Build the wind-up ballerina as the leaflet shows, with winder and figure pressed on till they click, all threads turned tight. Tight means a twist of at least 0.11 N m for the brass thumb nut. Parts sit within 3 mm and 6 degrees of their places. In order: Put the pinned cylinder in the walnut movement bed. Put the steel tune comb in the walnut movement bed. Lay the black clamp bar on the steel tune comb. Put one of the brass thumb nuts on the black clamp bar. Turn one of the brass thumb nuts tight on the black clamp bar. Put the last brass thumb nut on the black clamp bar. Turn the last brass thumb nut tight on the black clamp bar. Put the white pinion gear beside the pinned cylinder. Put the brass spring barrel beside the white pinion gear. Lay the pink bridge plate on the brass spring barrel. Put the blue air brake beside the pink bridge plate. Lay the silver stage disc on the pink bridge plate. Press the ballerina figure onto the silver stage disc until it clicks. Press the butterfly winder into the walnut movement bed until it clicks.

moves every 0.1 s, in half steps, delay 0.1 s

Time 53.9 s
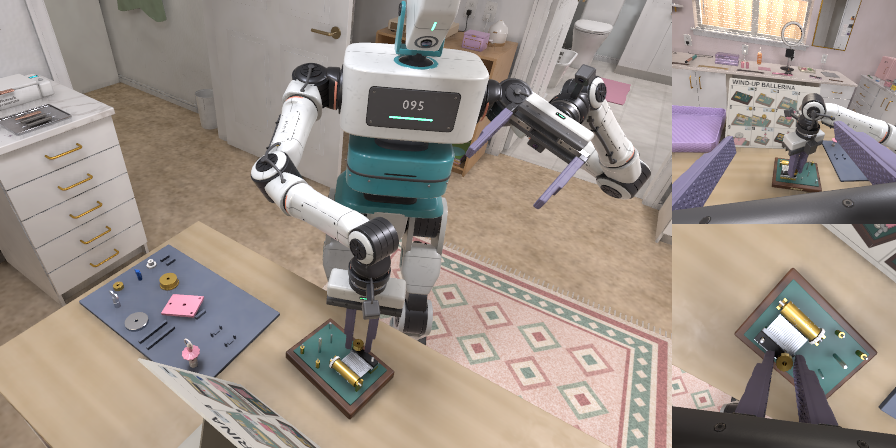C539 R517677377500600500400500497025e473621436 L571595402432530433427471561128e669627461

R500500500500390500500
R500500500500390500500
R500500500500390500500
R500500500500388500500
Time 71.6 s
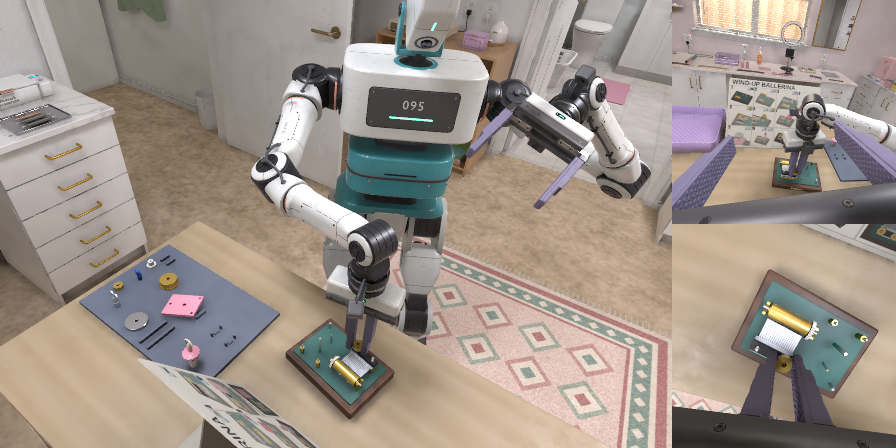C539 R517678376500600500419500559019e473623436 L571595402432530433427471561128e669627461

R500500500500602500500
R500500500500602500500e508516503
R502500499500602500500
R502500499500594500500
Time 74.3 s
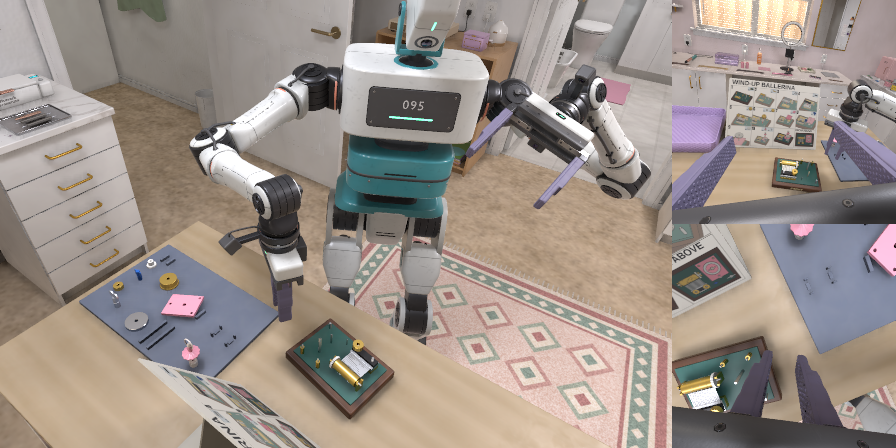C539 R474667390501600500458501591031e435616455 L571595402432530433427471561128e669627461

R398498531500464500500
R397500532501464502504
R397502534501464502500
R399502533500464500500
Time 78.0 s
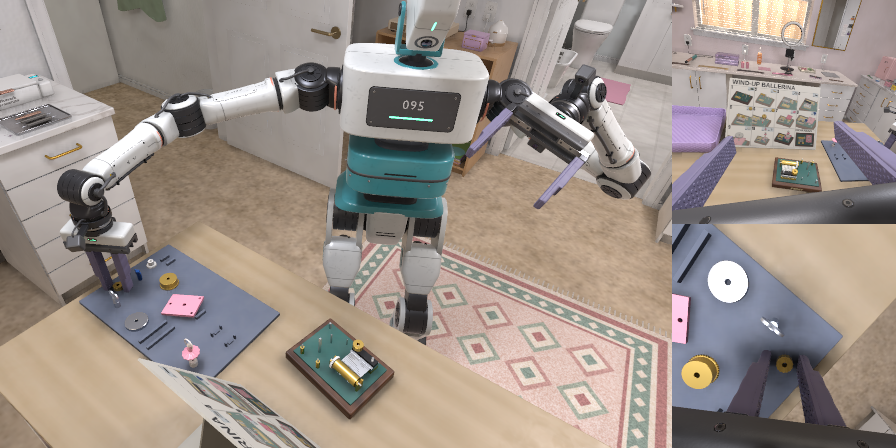C539 R384688418500600500400500507035e414615487 L571595402432530433427471561128e669627461

hold
hold
hold
R500500500500500500494
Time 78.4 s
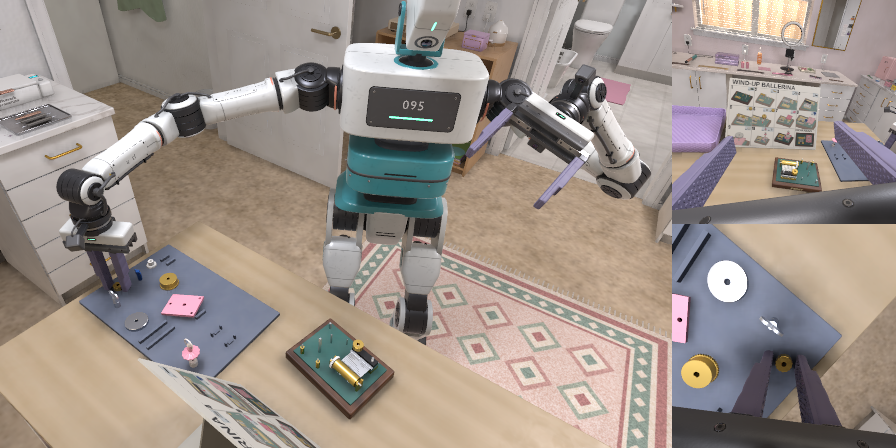C539 R384688418500600500400500507029e414615487 L571595402432530433427471561128e669627461

hold
R500500500500500500494
hold
R500500500500500500494
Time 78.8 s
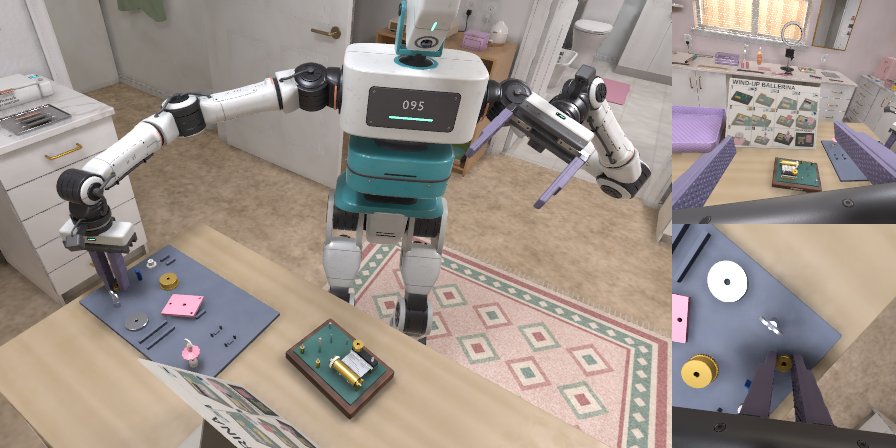C539 R384688418500600500400500507020e414615487 L571595402432530433427471561128e669627461

hold
R500498500
R500484500
R504466499
R524446490500494500500
R551438482500486500500
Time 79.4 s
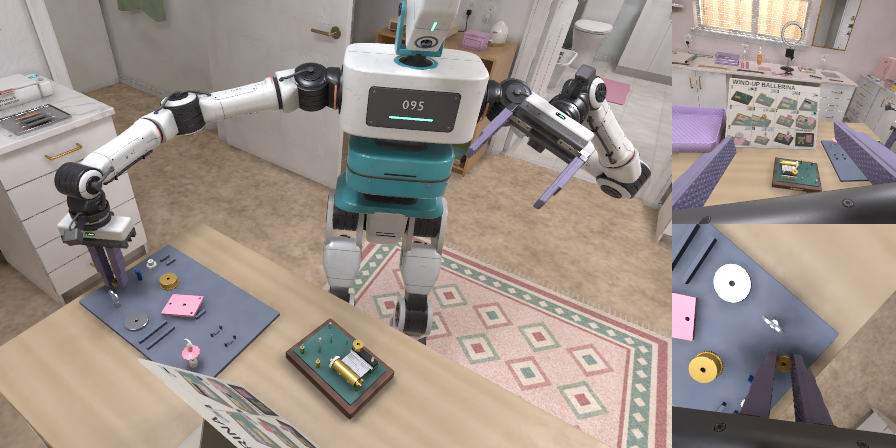C539 R385683418500600500400500506020e414614487 L571595402432530433427471561128e669627461

R576450474500478500500
R591470468502474499500
R600482465501472497500
R602486464499472498500
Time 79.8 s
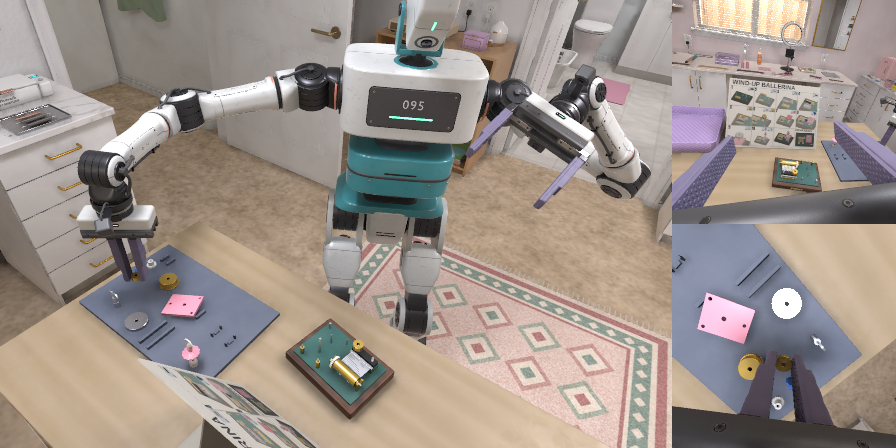C539 R405673411500600500401499486020e414612485 L571595402432530433427471561128e669627461

R600486465500472500500e512500470
R600486465500470500500
R600486465501470497500
R600488465501472497500
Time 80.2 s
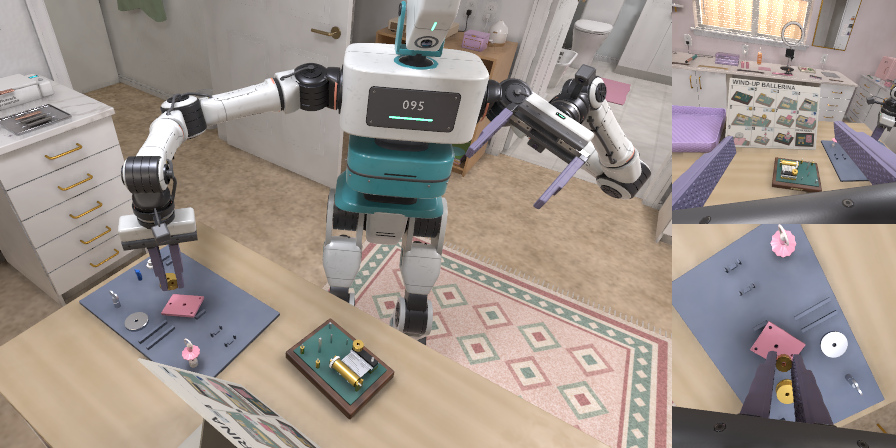C539 R427670403500600500406499465020e418613477 L571595402432530433427471561128e669627461

R599488463500472500500
R600490465500472500500
R600492465499472498500
R600494465499472498500
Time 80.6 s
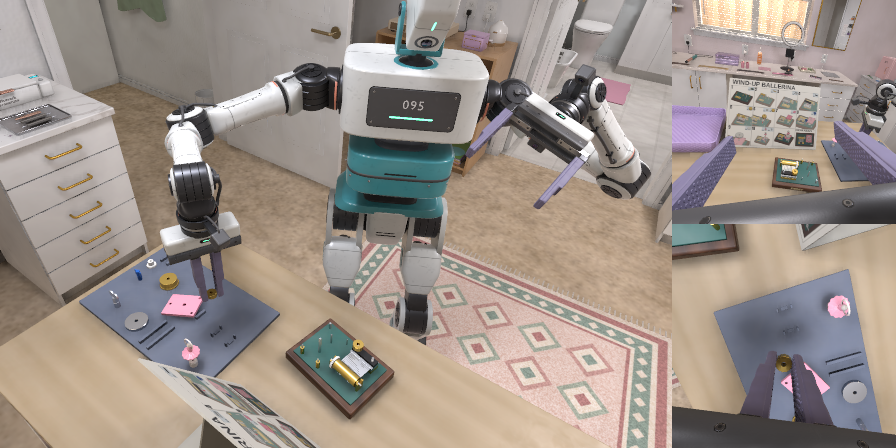C539 R449668395500600500416500446020e425614465 L571595402432530433427471561128e669627461

R600494465500470500500
R600496465500470500500
R600498465500472500500
R599500463499472498500
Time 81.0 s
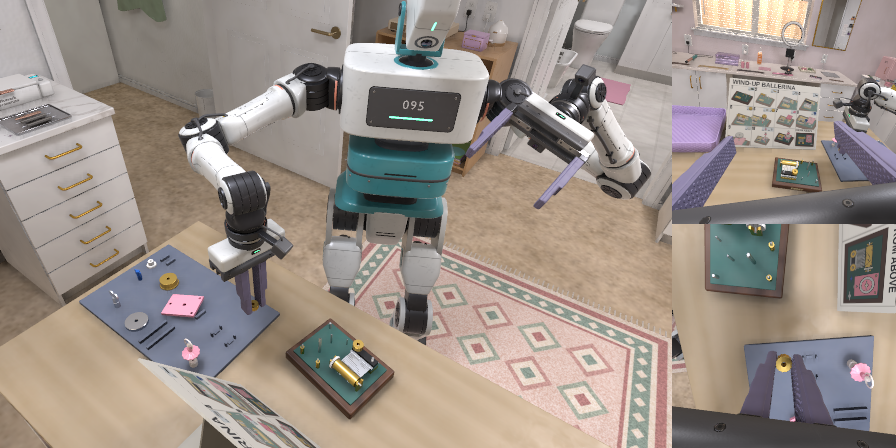C539 R468667389500600500428500430020e433614456 L571595402432530433427471561128e669627461

R601502462499472498500
R602502464498472501500
R600502465498472501500
R600504465497472499500
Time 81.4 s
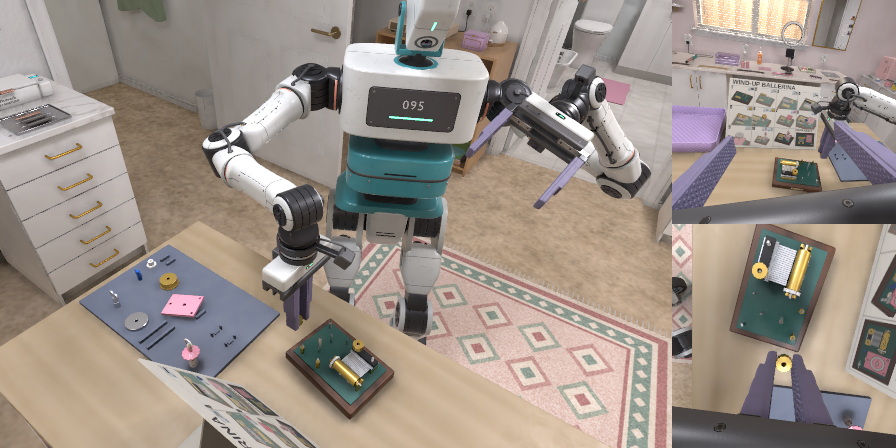C539 R493667380500600500447500415020e452613442 L571595402432530433427471561128e669627461

R600504465499470498500
R600504465500470500500
R594504465498474501500
R583506470497478499500
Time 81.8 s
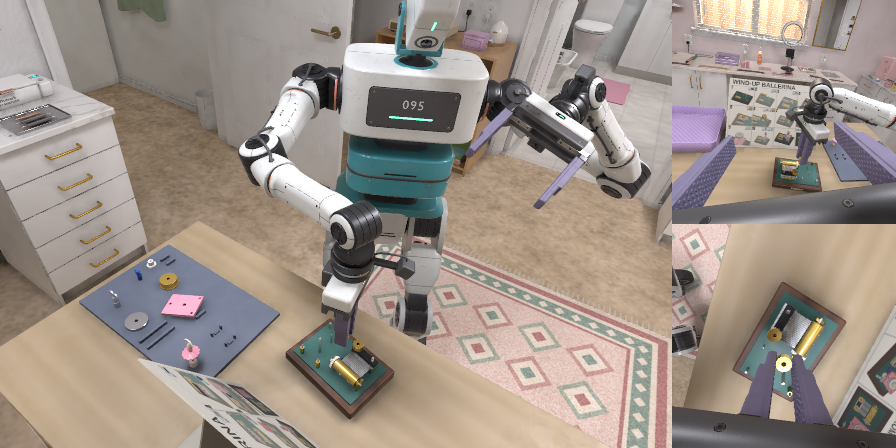C539 R514668373500600500466500406020e473611434 L571595402432530433427471561128e669627461

R558512479497484499500
R535518486498490501500
R517518493500494500500
R506516498
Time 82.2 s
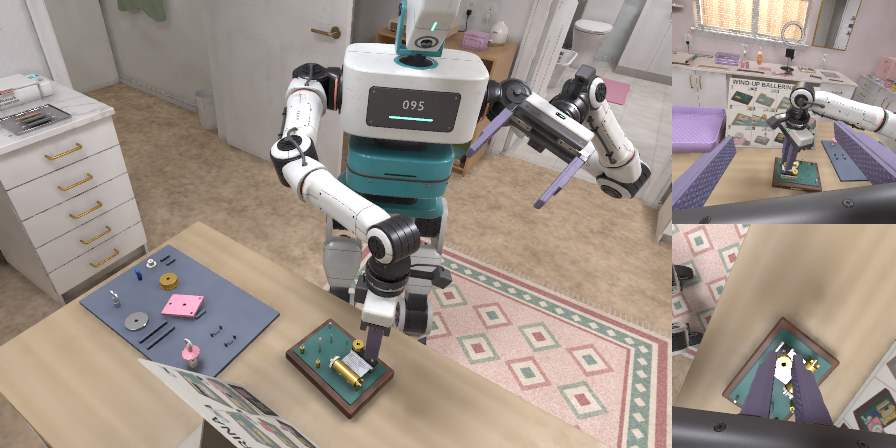C539 R524672370500600500475500403020e484610433 L571595402432530433427471561128e669627461

R500512500
R500510500
hold
hold
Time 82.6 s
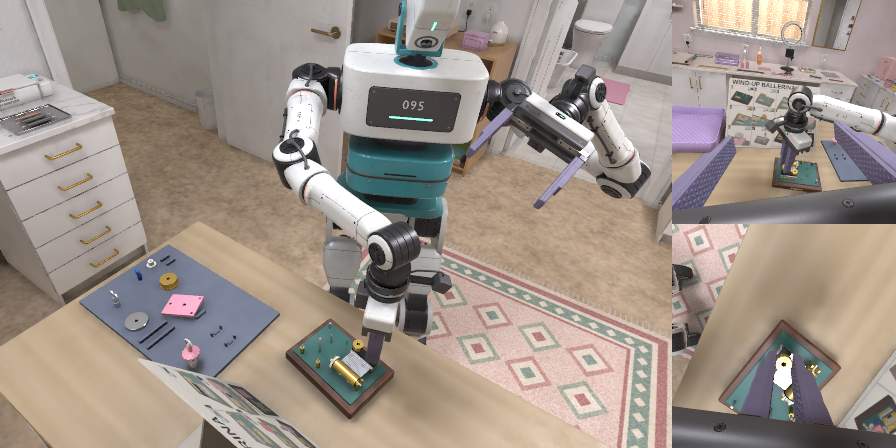C539 R524674369500600500475500403020e484611433 L571595402432530433427471561128e669627461

hold
R500502500
R502504499
R502506499
R500506500
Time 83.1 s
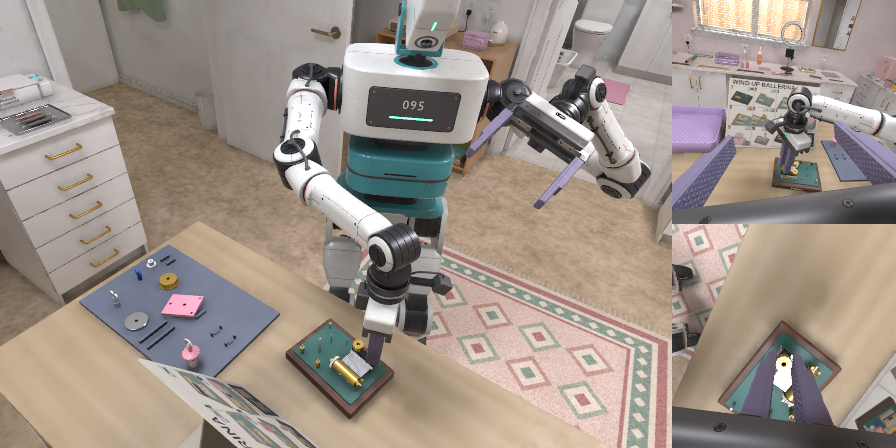C539 R524674369500600500475500403020e484611433 L571595402432530433427471561128e669627461

R500508500
R500510500
R500508500
R500506500
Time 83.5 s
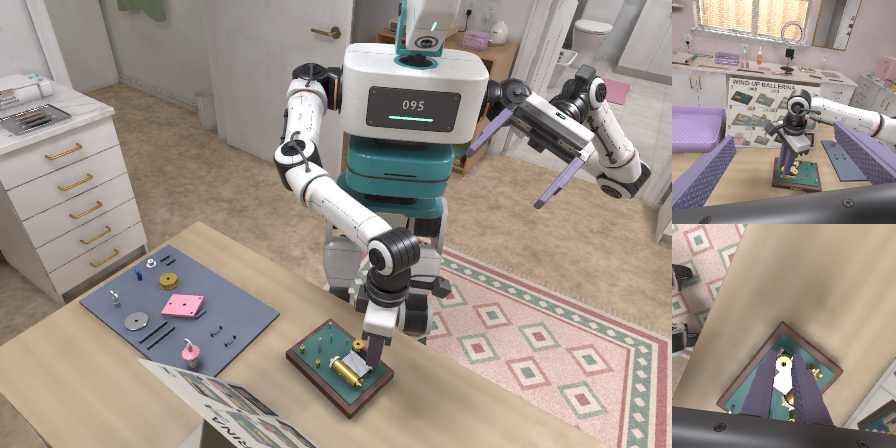C539 R524677369500600500475500403020e485612433 L571595402432530433427471561128e669627461

hold
R500504500
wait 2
R500504500500544500490
R500504500500590500500
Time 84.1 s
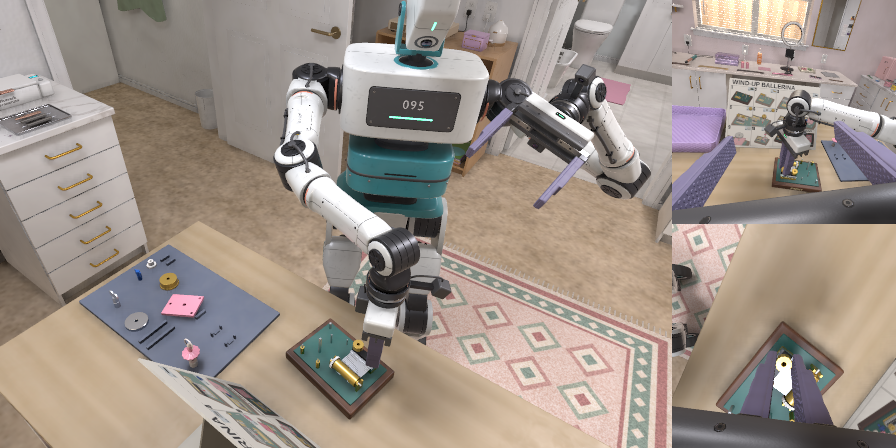C539 R524677369500600500471500404020e485612433 L571595402432530433427471561128e669627461

R500504500500606500500
R500504500500608500500
R501504502500608500500
R501504502501608502500
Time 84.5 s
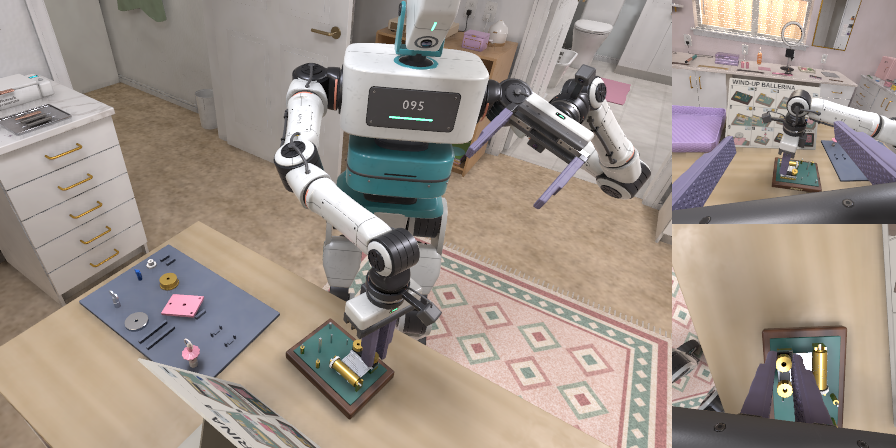C539 R524677369500600500408500461020e485613433 L571595402432530433427471561128e669627461

R501504502501608502500
R501504502500608500500
R503504501500608500500
R503504501500608500500
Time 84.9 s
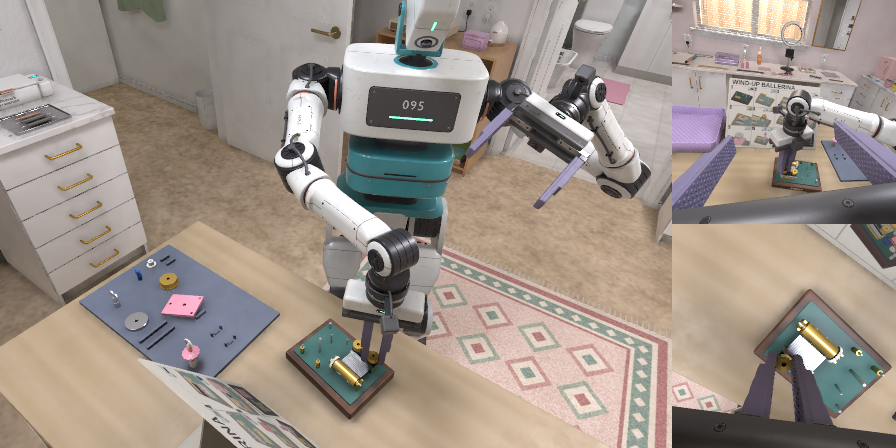C539 R523677369500600500408500539020e485614433 L571595402432530433427471561128e669627461

R503504503500608500500e504514500
R503504503500608500500
R504504500500608500500
R504504500500608500500
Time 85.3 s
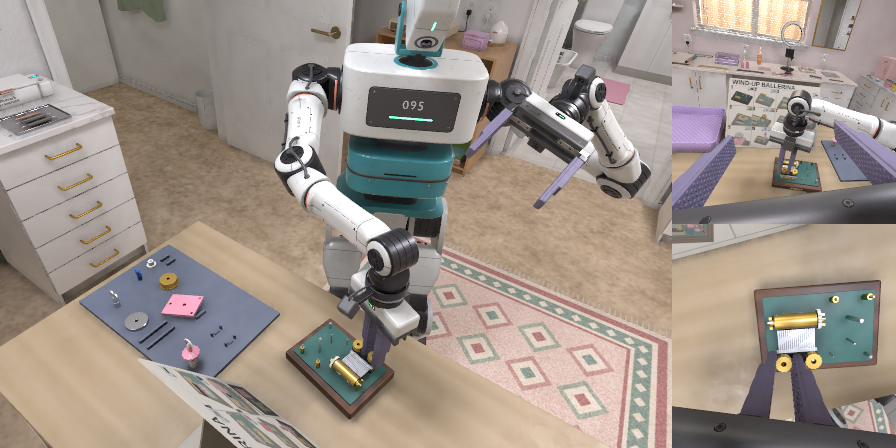C539 R523677369500600500455500589020e485615434 L571595402432530433427471561128e669627461

R504504500500608500500
R504504500500608500500
R504504500499608498500
R506504498499602498510
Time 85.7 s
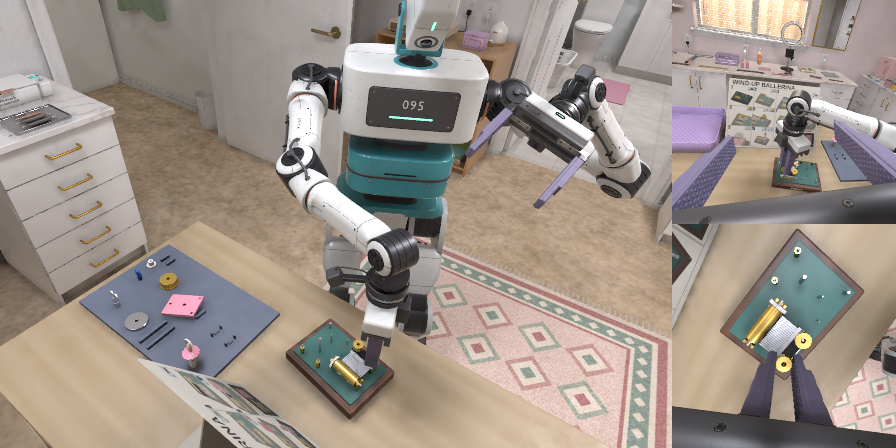C539 R523677370500600500543500590020e486617434 L571595402432530433427471561128e669627461

R506504498500564500506
hold
R504504499499504498500
R504504499
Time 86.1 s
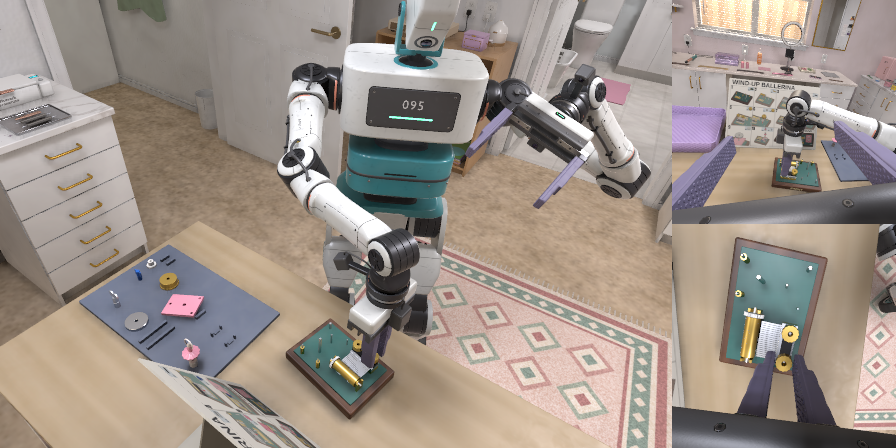C539 R524677370500600501566500575026e487617434 L571595402432530433427471561128e669627461

hold
R500500500500492500500
R500500500500454500500
R500500500500412500500
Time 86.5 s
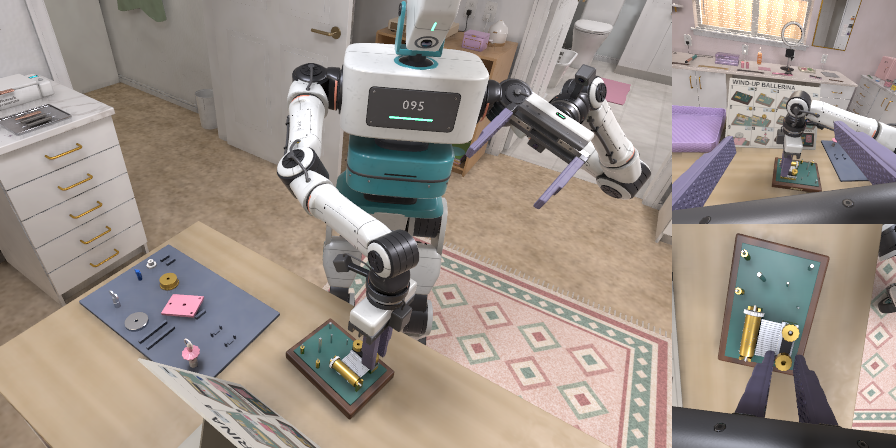C539 R524677369500600501555499583026e487617434 L571595402432530433427471561128e669627461

R500500500500392500500
R500500500500390500500
R500498500500390500500
R500500500500390500500
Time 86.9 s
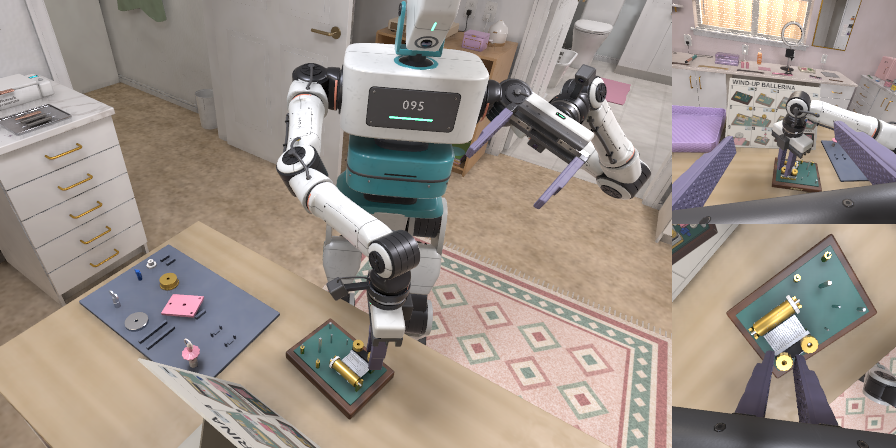C539 R524677370500600501477499597026e486615434 L571595402432530433427471561128e669627461

R500500500500388500500
R499500498500388500500
R500500500500390500500
R500500500500390500500e496502501
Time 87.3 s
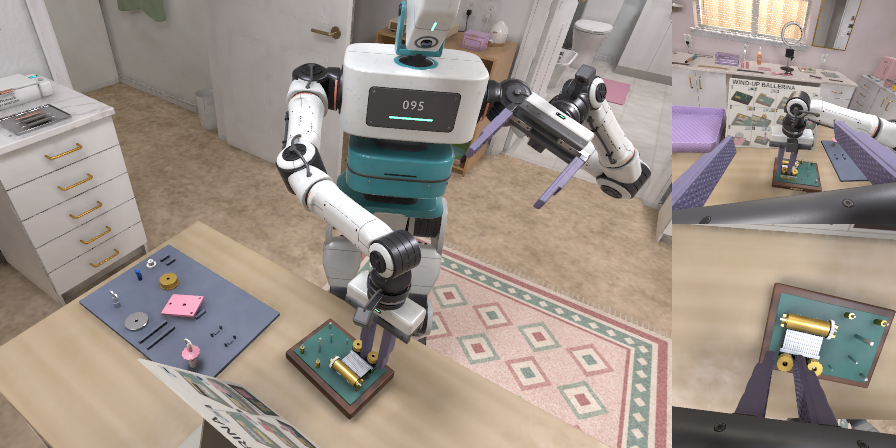C539 R524677369499600500413499549026e486614434 L571595402432530433427471561128e669627461

R500500500500388500500
R500500500502388499500
R497498499502390499500
R500500500500390500500
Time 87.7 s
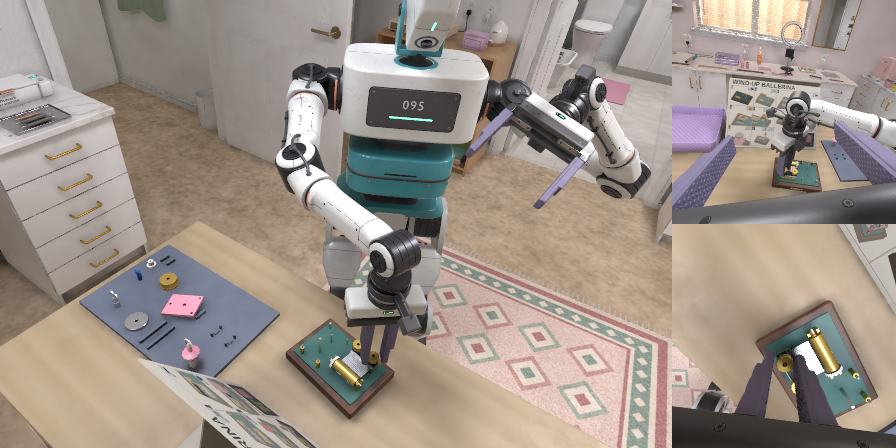C539 R524677369499600500405499468026e485613433 L571595402432530433427471561128e669627461

R500502500499390498500
R500500500500388500500
R500500500500388500500
R502500499502390499500
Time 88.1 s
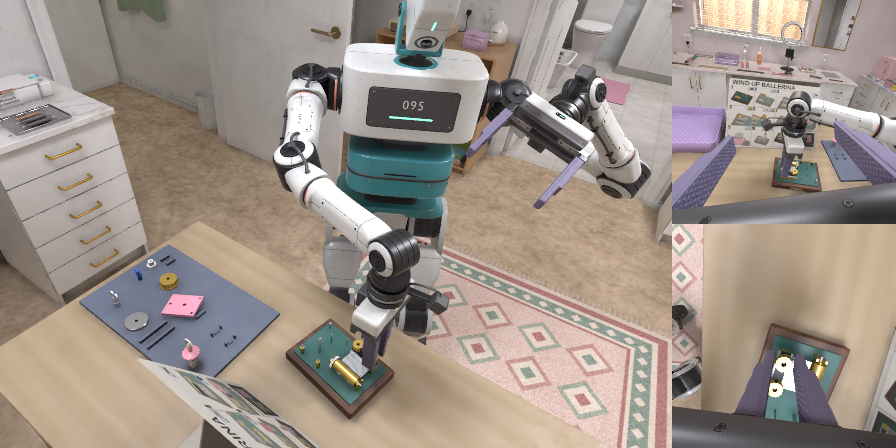C539 R524677369500600499460499408026e484612433 L571595402432530433427471561128e669627461

R500500500500390500500
R500500500500388500500
R500500500500388500500
R500498500500390500500
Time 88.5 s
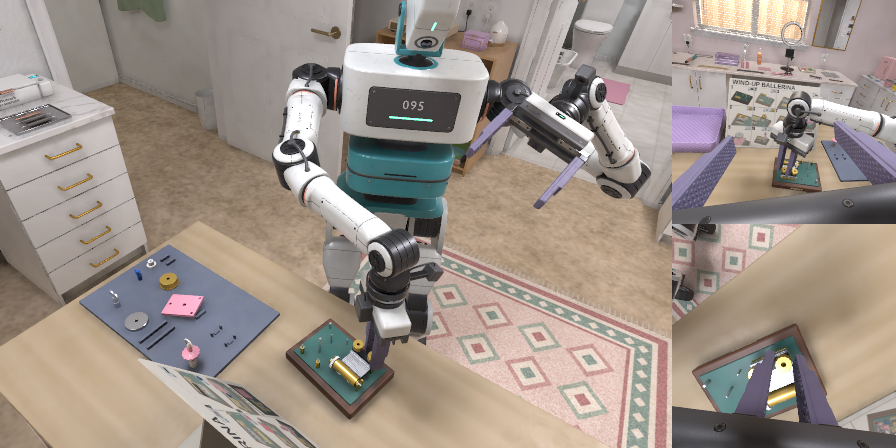C539 R524677369500600499541499409026e484611433 L571595402432530433427471561128e669627461

R500500500500390500500
R500500500502390499500
R500500500501388502500
R500500500500388500500
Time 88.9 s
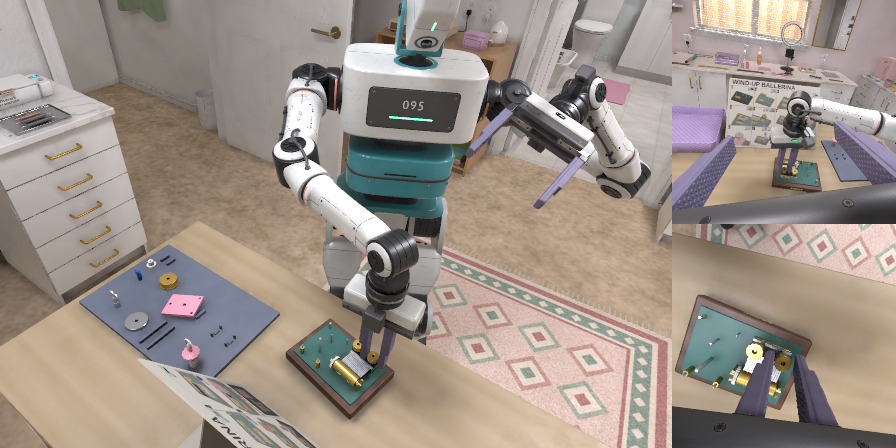C539 R524677369500600500591500459026e484611433 L571595402432530433427471561128e669627461

R500500500500390500500
R500500500500398500500
R500500500500434500500e504506499
R500500500
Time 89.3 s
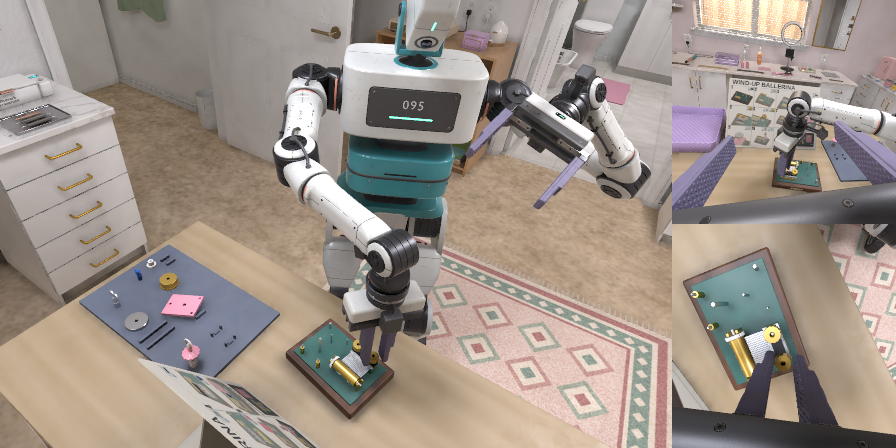C539 R524677369500600500593500537026e484610433 L571595402432530433427471561128e669627461

hold
hold
R498500501
R496500501500500500475
hold
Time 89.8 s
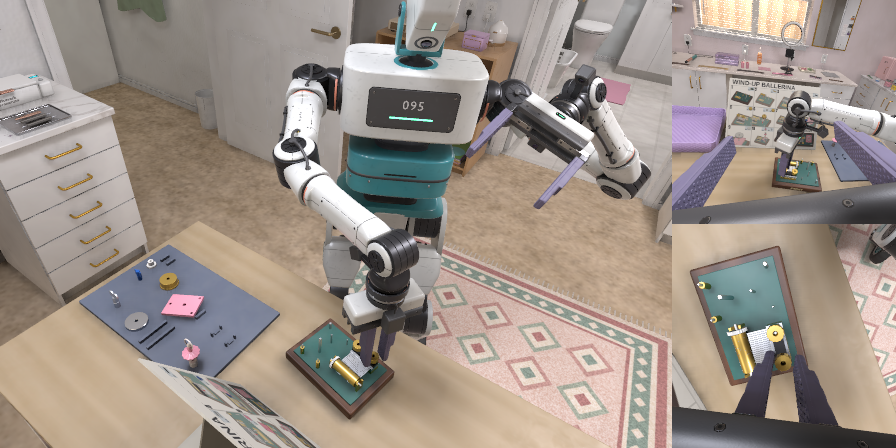C539 R524677369500600500593500538026e483611433 L571595402432530433427471561128e669627461

hold
hold
hold
hold
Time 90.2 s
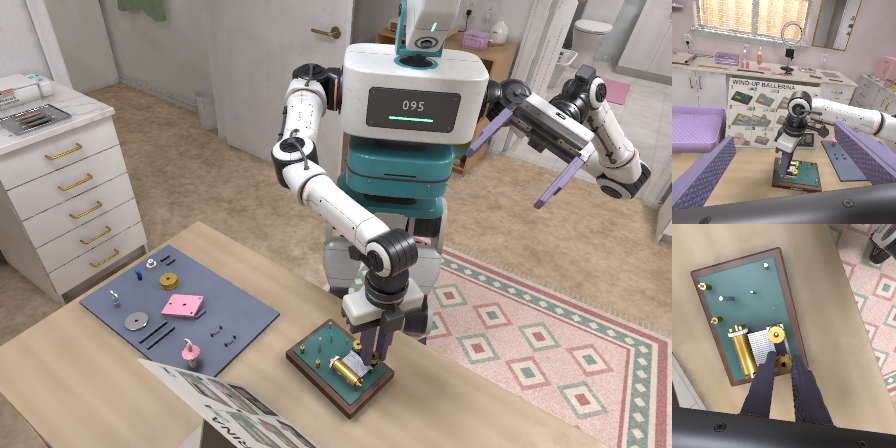C539 R524677370500600500593500538020e483611433 L571595402432530433427471561128e669627461

R500500500500508500500
R500500500500546500500
R500500500500586500500
R500500500500606500500
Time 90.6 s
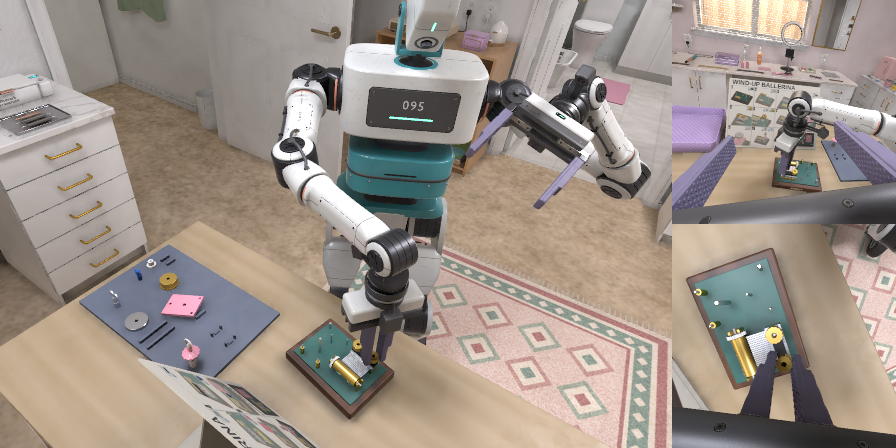C539 R524677370500600500599500515019e483611433 L571595402432530433427471561128e669627461

R500500500500610500500
R500500500500612500500
R500500500500612500500
R498500501500610500500
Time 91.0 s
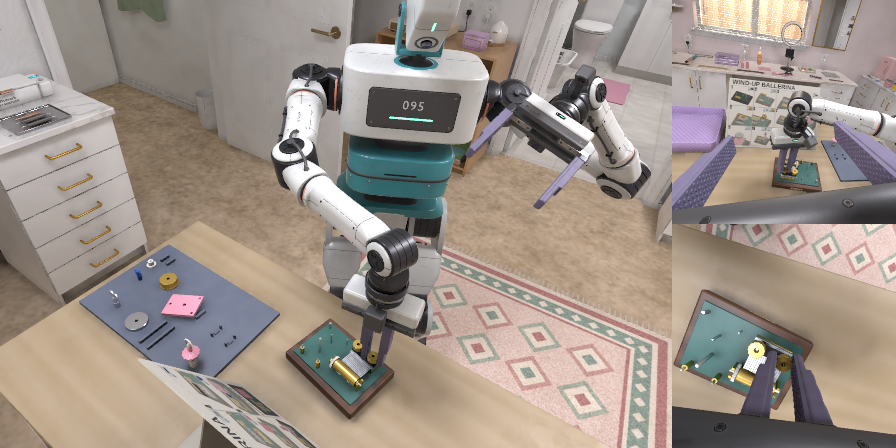C539 R524677370500600500584500446019e483611433 L571595402432530433427471561128e669627461

R498500501500610500500
R498500501500612500500
R498500501500612500500
R498500501500612500500
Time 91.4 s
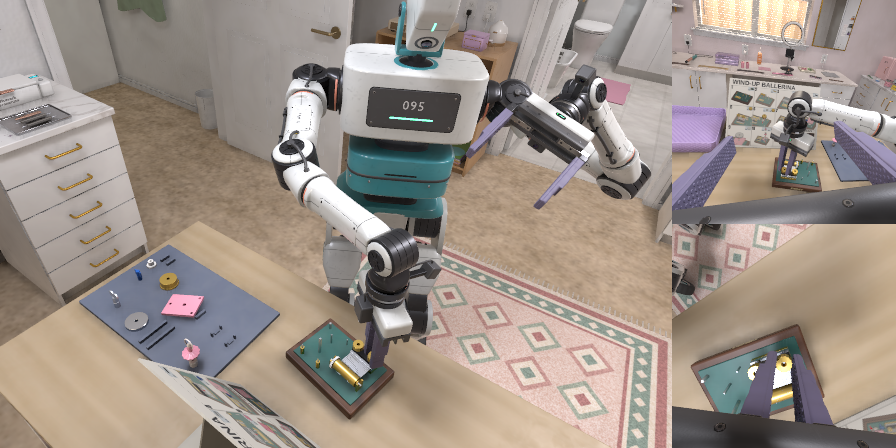C539 R524677370500600500507500400019e484612433 L571595402432530433427471561128e669627461

R498500501500610500500
R498500501500610500500e504512500
R498500501500612500500
R498500501500612500500
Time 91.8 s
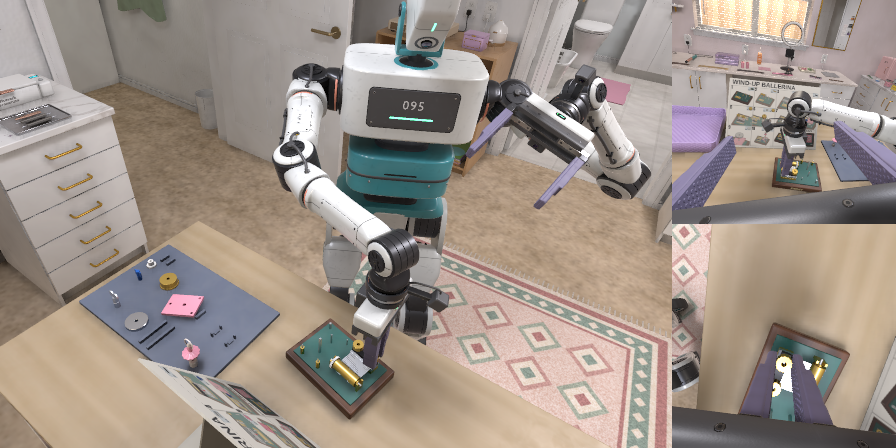C539 R524677369500600500431500428019e484614433 L571595402432530433427471561128e669627461

R499500503500610500500
R499502503500610500500
R499502503500612500500
R499502503500612500500
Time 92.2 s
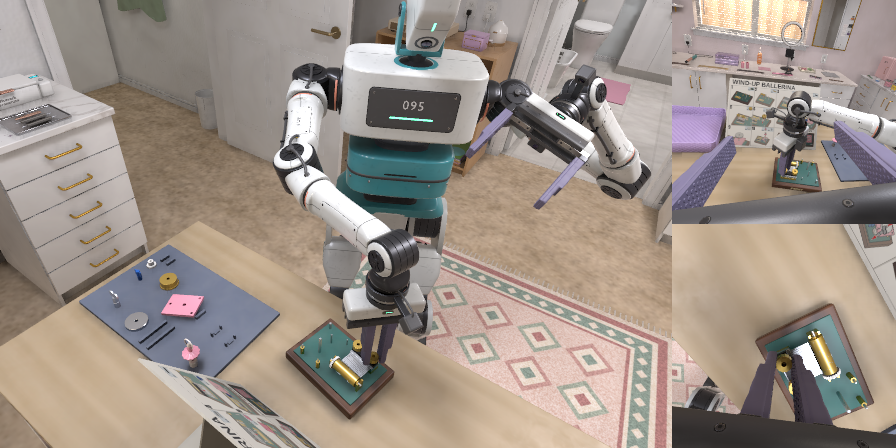C539 R524677369500600500400500502020e485615434 L571595402432530433427471561128e669627461

R499502503500610500500
R499502503500610500500
R499502503500612500500
R501502502500612500500
